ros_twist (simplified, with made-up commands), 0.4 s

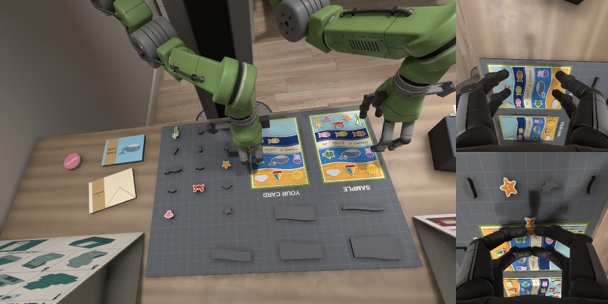R 418 106 835, 0 8 -100, -100 1 0, 9, tips 18 -14 131, 18 11 131, -18 6 129, -18 -6 129. L 422 402 880, 0 0 -100, 100 0 0, 76, tips 18 46 147, 18 -46 147, -18 -46 147, -18 46 147. Base. Camera 730 114 1415, -47 -11 -88, 3 99 -15

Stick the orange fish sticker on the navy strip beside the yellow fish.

right_twist: {linear: {x: -0.046, y: 0.203, z: -0.007}, angular: {x: 0.00, y: 0.00, z: 0.00}}
right_gripper: {position: 0.000}
right_thumb: {thumb_x: 0.000, thumb_y: 0.000, thumb_z: 0.000}
right_index: {index_x: 0.000, index_y: 0.000, index_z: 0.000}
right_middle: {middle_x: 0.000, middle_y: 0.000, middle_z: 0.000}
right_ring: {ring_x: 0.000, ring_y: 0.000, ring_z: 0.000}
left_twist: {linear: {x: 0.000, y: 0.000, z: 0.000}, angular: {x: 0.00, y: 0.00, z: 0.00}}
left_gripper: {position: 0.076}
left_thumb: {thumb_x: 0.000, thumb_y: 0.000, thumb_z: 0.000}
left_index: {index_x: 0.000, index_y: 0.000, index_z: 0.000}
left_middle: {middle_x: 0.000, middle_y: 0.000, middle_z: 0.000}
left_ring: {ring_x: 0.000, ring_y: 0.000, ring_z: 0.000}
cmd_vel: {linear: {x: 0.000, y: 0.000}, angular: {z: 0.000}}
